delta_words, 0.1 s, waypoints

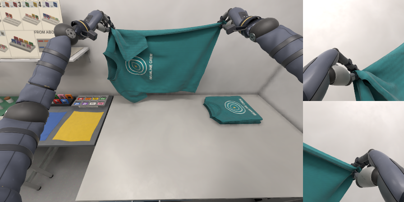R 346 98 665, -10 55 83, -7 -83 55, 0, tips 12 53 118, 23 55 125, 3 60 126, -12 51 122, -28 53 110. L -203 105 663, 39 51 77, -24 86 -45, 0, tips 16 -40 125, 22 -52 126, 9 -52 126, -13 -47 122, -27 -49 109. Base. Head 0 42. Camera 1494, 0 67 74, 100 0 0

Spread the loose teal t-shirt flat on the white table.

R down 10 near 15 tipnear 2 ccw 1t508524484i496478489m502485493r500501500l500501500 L down 10 near 14 tipnear 1 cw 1 tipleft 1t506454472i496526486m496514492r500500500l500499500 B500500500 E500498
